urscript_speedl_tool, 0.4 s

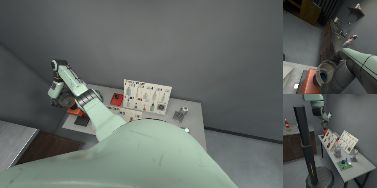R -545 660 368, 0 100 -1, -59 -1 -81, 83, tips 21 5 149, 31 108 150, 7 108 150, -14 52 67. Base. Head 12 57. Camera 961, 0 84 54, 100 0 0

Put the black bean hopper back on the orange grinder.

speedl(in_tool([-0.002, -0.001, 0.006, 0.01, -0.01, -0.27]), a=5)
rq_move(105)
set_thumb([-0.008, -0.002, 0.002])
set_index([-0.001, 0.002, 0.000])
set_middle([0.002, 0.003, 0.000])
set_ring([0.000, 0.000, 0.000])
set_base([0.000, 0.000, 0.000])
set_head([0.00, 0.00])
